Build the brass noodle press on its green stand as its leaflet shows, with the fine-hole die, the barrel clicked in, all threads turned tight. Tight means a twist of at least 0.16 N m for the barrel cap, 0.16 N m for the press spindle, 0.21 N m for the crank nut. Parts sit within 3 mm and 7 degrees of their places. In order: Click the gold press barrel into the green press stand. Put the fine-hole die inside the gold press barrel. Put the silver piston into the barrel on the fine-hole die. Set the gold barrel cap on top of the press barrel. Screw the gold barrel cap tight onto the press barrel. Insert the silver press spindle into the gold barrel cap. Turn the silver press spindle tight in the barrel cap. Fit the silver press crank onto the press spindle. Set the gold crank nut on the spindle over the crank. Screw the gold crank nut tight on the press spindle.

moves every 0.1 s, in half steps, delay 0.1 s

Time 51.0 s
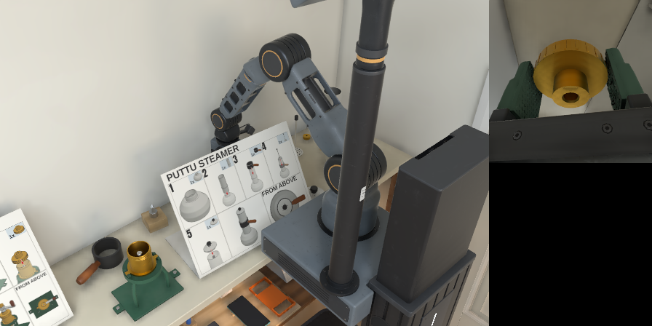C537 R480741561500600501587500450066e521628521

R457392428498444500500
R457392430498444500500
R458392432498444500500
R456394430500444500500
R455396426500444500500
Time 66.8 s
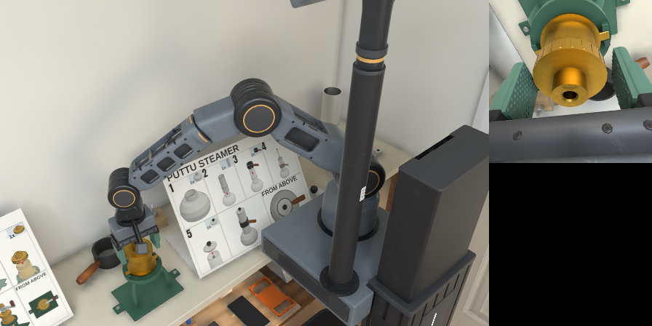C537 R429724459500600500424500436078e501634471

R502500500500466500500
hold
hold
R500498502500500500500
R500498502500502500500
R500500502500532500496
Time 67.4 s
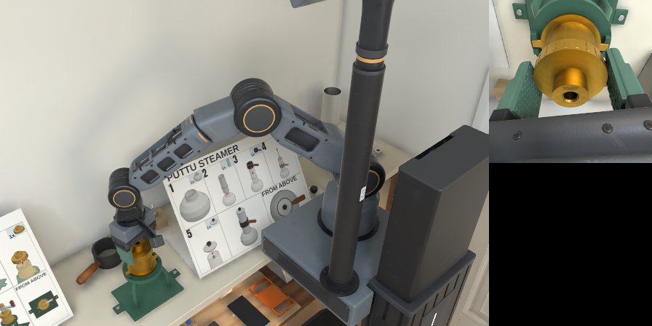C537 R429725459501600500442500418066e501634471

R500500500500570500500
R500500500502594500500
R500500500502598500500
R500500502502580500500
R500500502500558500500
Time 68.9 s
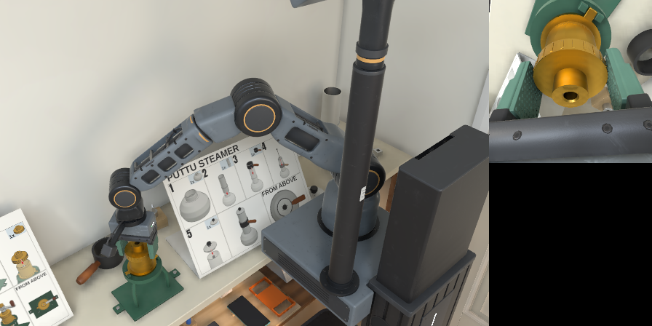C537 R429725459500600500402500518066e501634471

R500498500500516500500
hold
hold
R500500500500508498500
R500500500500516498500
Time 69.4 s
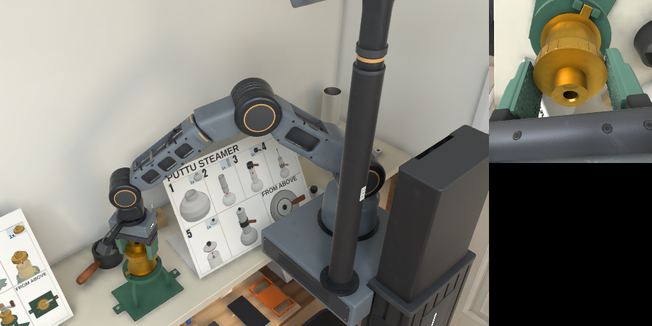C537 R429725459500600500404500528065e501633472

R500500500502522500500
R500500500502522500500
R500500500500522500500
R500500500500522500500
R500500500500516500500
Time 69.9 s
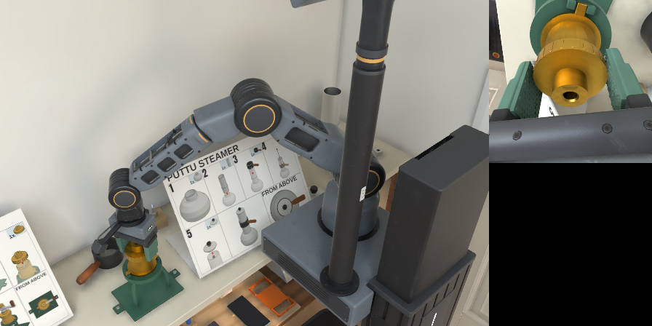C537 R429725459500600500410500543065e501634471

R500500500500508498507
R500500500500504498505
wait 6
R500500500500500500512
R500498500
hold
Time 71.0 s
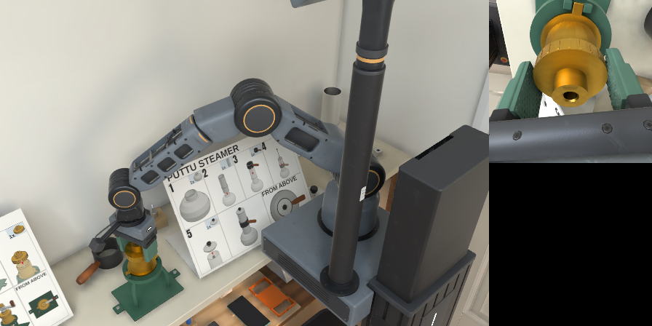C537 R429725459500600500413500549066e501634471

hold
hold
hold
R500494500
R500480500
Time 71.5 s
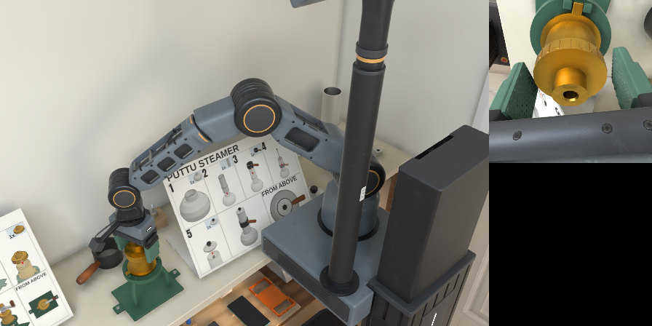C537 R429724459500600500413500549078e501634471

R499456506500496500500
R496430517498488500500
R487436544498480500464
R477470581500474500500
R469512607500472500500
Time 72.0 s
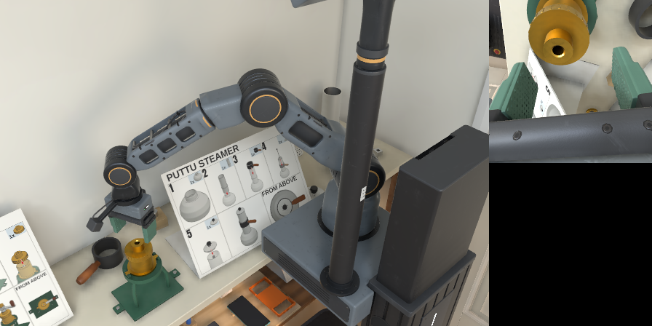C537 R427712465500600500408500540078e505630474

R467542616500472500500
R471556615500474500500
R475560614502476500500
R483562615500476502500
R493562614500476502500
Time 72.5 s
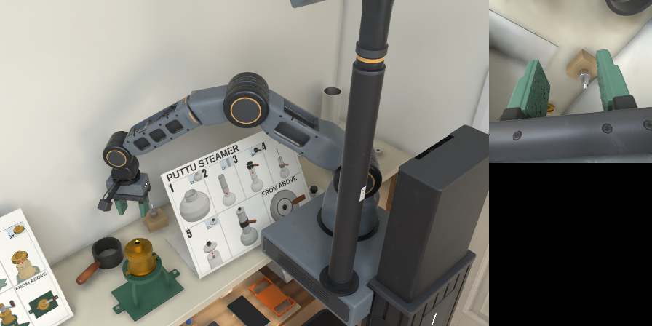C537 R420723495501600500401501517045e497638486

R510562606500478502500
R523556593500480502500
R528548568500484500500
R521540538
R509526514502498500500
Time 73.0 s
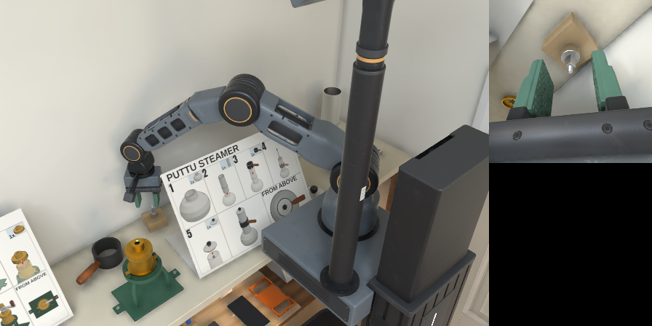C537 R424738518500600499400500499042e495645499

R503510503
hold
hold
hold
R500510502500498500500
R499520506
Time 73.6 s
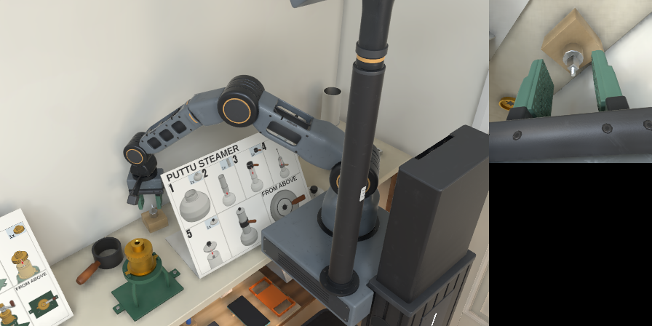C537 R425741519500600500400500498042e494646500

R500534510500498500500
R498540511
R500540508
R499536504
R500528502
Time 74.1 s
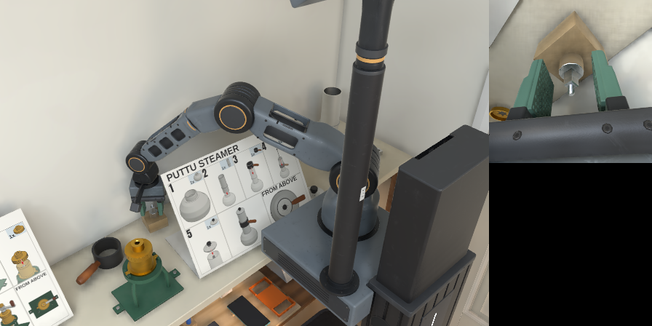C537 R425750522501600500400501497042e491652502

R500518502
R500508500
R500502500
R500500500500498500500
R500500500500498500460
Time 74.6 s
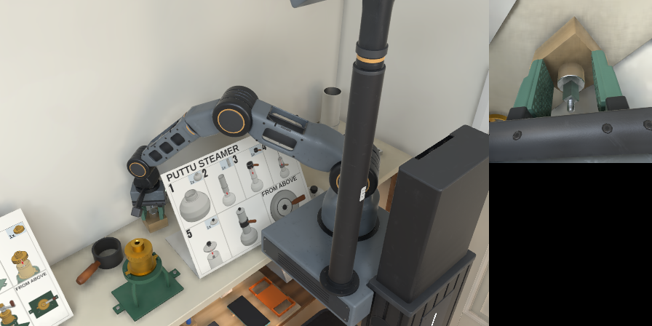C537 R425753522500600500400500497042e491654502

R500500500500500500460
R500500500500500500460
R500500500500500500460
hold
hold
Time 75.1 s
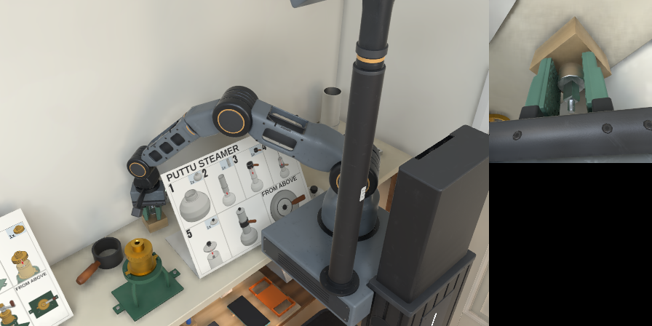C537 R425753522500600500400500497025e491654502

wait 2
R500484500
R500466500
R500438500
R501420496500494500500
R503418469500458500500
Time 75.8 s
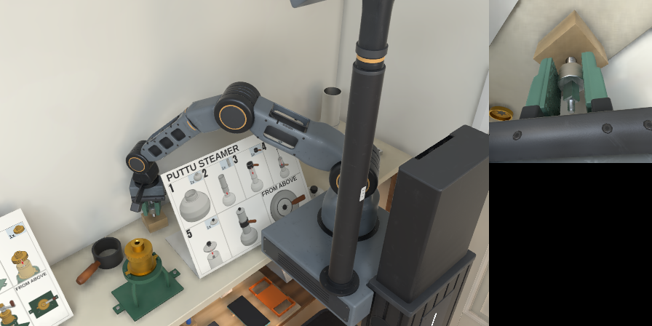C537 R425746522500600500400500497025e492650501

R504430438500420500500
R504442419500398500500
R506446417498392500500
R506448417498390500500
R506448417500390500500
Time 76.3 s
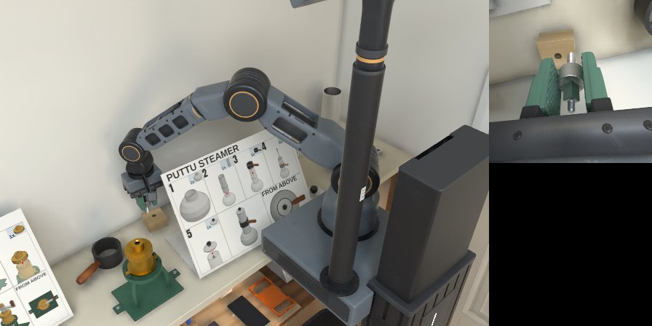C537 R426729507500600500424500435025e498637493

R506450417500392500500
R506450419500392500500
R506450419500390500500
R507452421500392500500
R505454423498392500500
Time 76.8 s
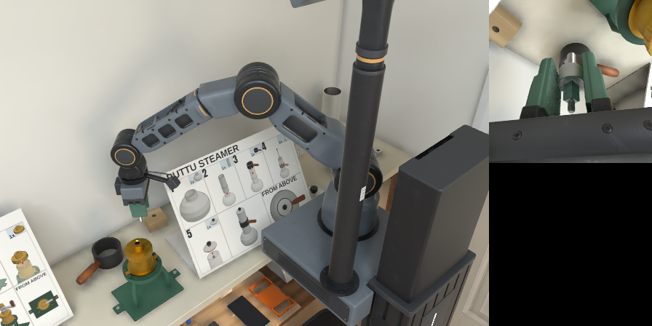C537 R427715485500600500513500401025e504630483

R506458427498392498500
R507464431500390500500
R506470437500390500500
R507482449500392500500
R506496462498396500500
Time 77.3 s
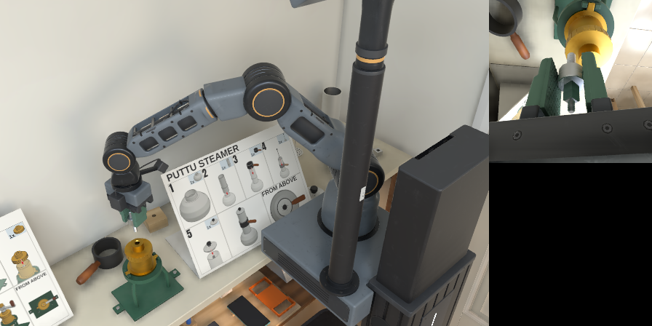C537 R428705464500600500594500465025e507627474

R503506477498414500500
R502512489498438500500
R502510498500468500500
R500504500
hold
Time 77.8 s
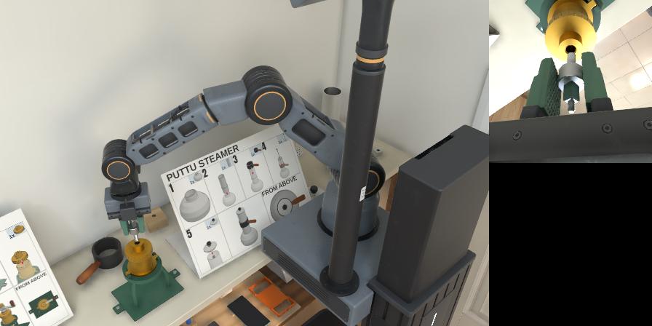C537 R429706460500600500598500520025e507627473

R500500500500500500500
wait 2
R500502500
R498508500500498502500
R498512500
R500512502500498500500
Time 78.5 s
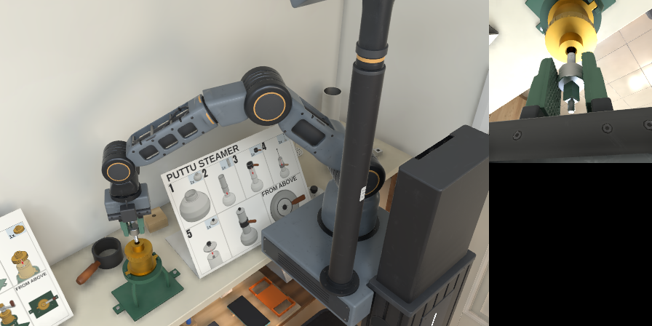C537 R428707460500600500598500522025e507628473

R502510502
R500510500
R500510500
R500512500
R502512500
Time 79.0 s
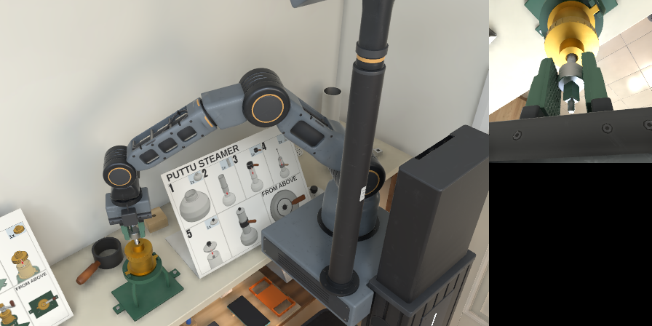C537 R428711460500600500597500522025e505629473

R500510500
R500508500
hold
R500502500
hold
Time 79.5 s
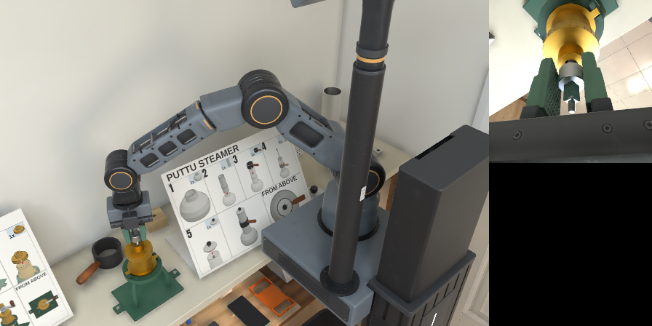C537 R428713460500600500597500522025e505629473

hold
R502502500500546500500
R504502499500592500500
R504502499500614500500
R504502499500614500500
R503502497500612500500
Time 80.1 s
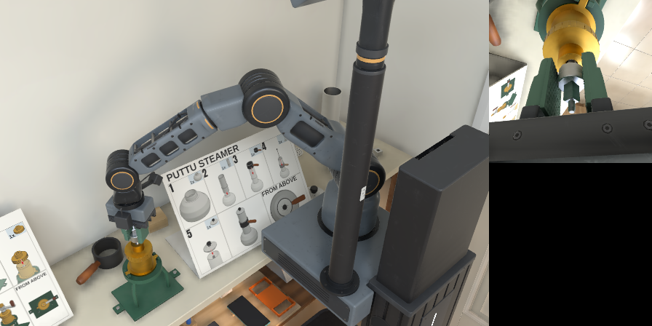C537 R429713460500600500588500452025e506629473

R503502497500614498500
R501502496500614498500
R501502496500614498500
R501502496500614498500
R499502496500614498500
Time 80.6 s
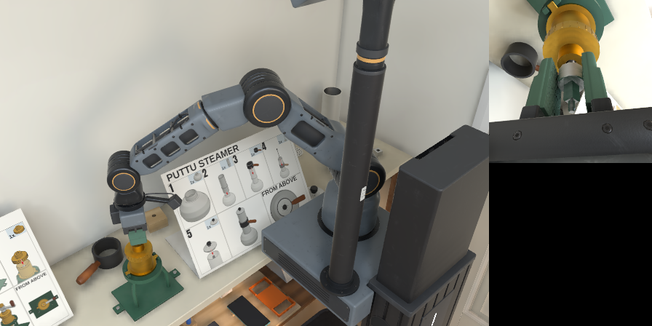C537 R430713459500600500516500401025e506629472

R499502496500614498500
R497502497500614500500
R497502497500614500500
R495502497500614498500
R496502499500614498500
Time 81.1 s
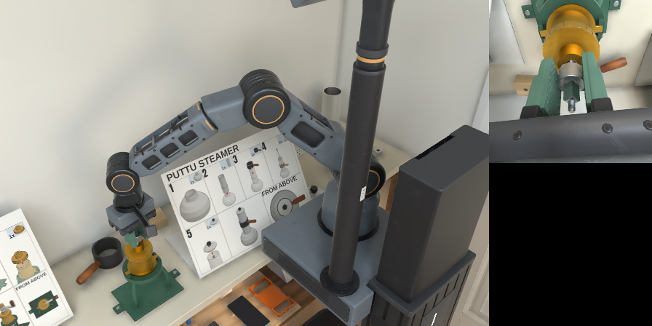C537 R429713458500600500418500443025e505629472

R496502499500614500500
R494502501500614500500
R494502501500614498500
R494502501500614498500
R497502503500614498500
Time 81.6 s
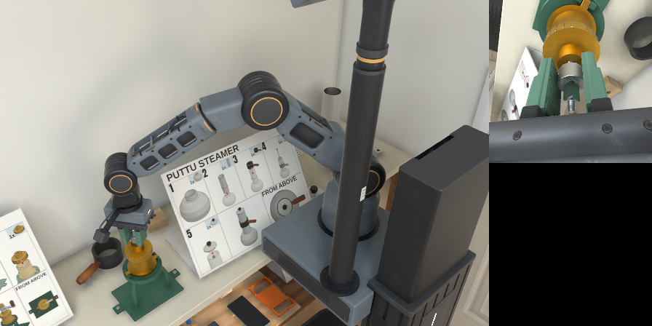C537 R428713458499600500409500541025e505630472

R497502503500614498500
R497502505500606498500
R498502502500568498500
R500502502500526498500
hold
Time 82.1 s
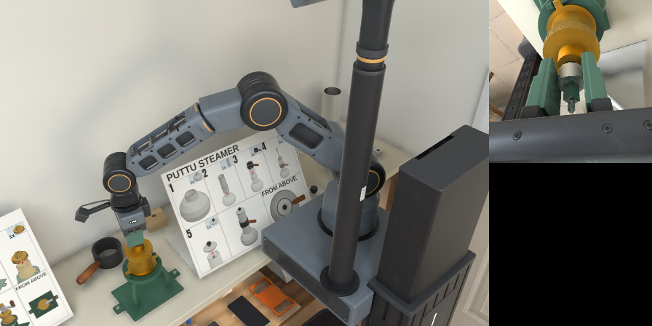C537 R428713459499600500458500591025e504630472

hold
R500502500500500500512
hold
hold
hold
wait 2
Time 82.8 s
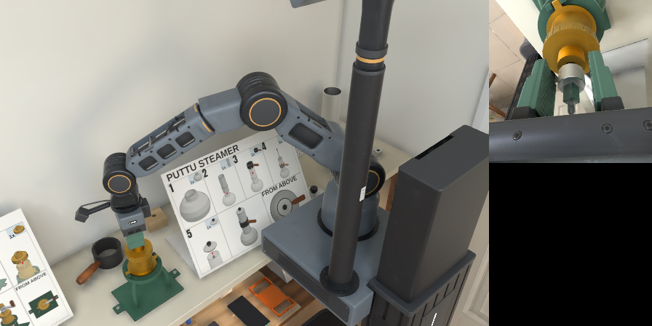C537 R428714459499600500458500591037e504630472

R500498500500492500500
R505498503500452500500
R507498505500406500500
R507498503500382500500
R502498502500376500500
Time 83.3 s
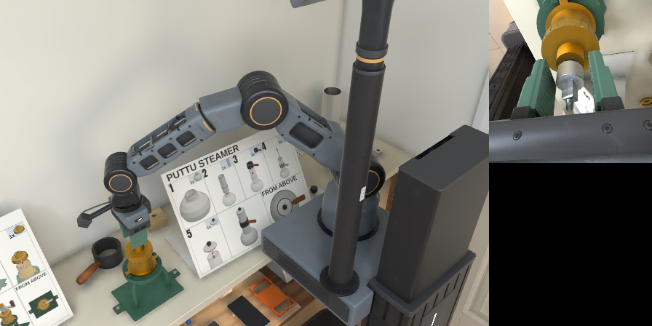C537 R428714459500600500431500572037e505630472

R500500500500376500500
R500500500500378500500
R500500500500378500500
R500498500498376500500
R500498500498378500500
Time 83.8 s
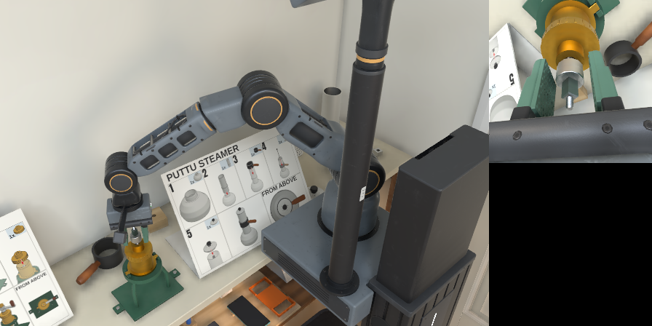C537 R429713459500600500405500470037e505630472

R500500500500376500500
R500500500500376500500
R500500500500378500500
R500500502498378500500
R500500500498376500500
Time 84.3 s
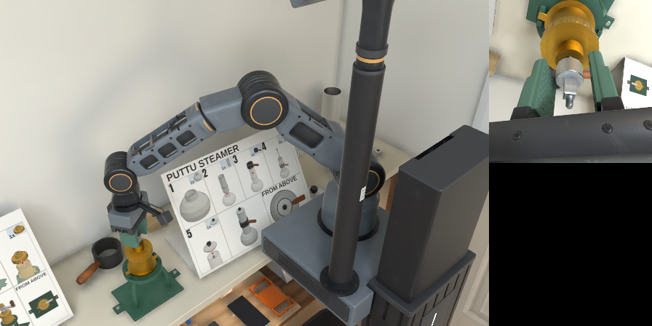C537 R429713459500600500494500400037e505630472

R500500500500376502500
R500500500500376502500
R500500500500378500500
R500500500500378500500
R500500500498376500500
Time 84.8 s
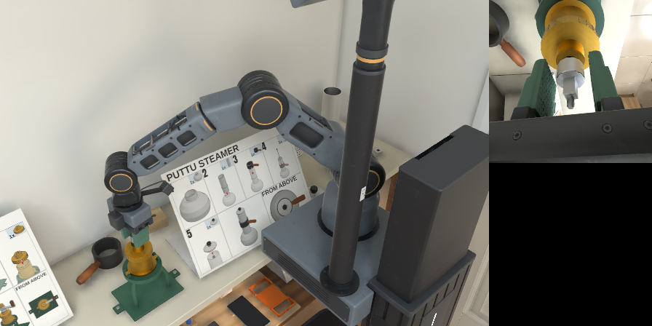C537 R429713459500600500581500442037e505630472

R502498500498376500500
R500500502500378500500
R500500500500378502500
R500500500498376502500
R500498500498376500500
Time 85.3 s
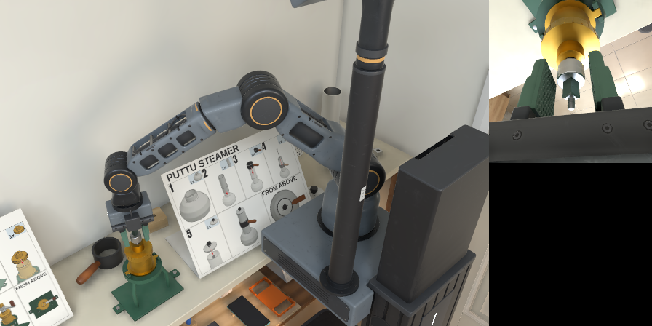C537 R429713459500600500589500546037e505630472

R500500502500376500500
R500500500500386500463
R500500500500426500500
R500500500500470500500
hold
